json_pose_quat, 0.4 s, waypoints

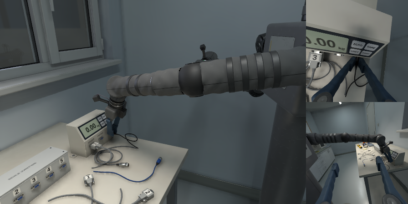R 356 -243 1091, 32 94 -10, 94 -33 -3, 124. L 748 -47 852, 28 -26 -92, -29 -94 17, 9. Camera 436 782 1290, 13 -94 -33, -99 -13 -3
{"right": {"position": [0.356, -0.243, 1.091], "rotation": [0.398, -0.612, -0.421, -0.538], "gripper": 0.124}, "left": {"position": [0.748, -0.047, 0.852], "rotation": [0.110, 0.972, -0.134, 0.161], "gripper": 0.009}}

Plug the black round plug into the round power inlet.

{"right": {"position": [0.355, -0.243, 1.091]}, "left": {"position": [0.748, -0.047, 0.853], "rotation": [0.110, 0.971, -0.138, 0.161], "gripper": 0.029}}
